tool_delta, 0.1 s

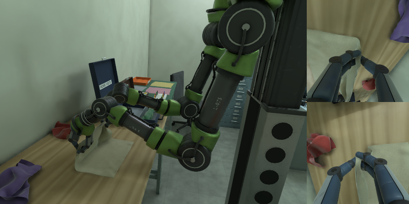R -237 438 927, -13 95 28, 95 20 -23, 0, tips 0 -2 144, 12 3 147, -12 4 147. L -281 438 685, -23 96 15, -97 -23 5, 0, tips 0 3 145, 12 -1 146, -12 -4 146. Base. Camera 1356, 1 31 95, 100 -5 0

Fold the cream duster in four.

R496476509492502498500t500529480i500476486m500475485 L497526511509498497500t500470480i500523487m500523487 B500500500
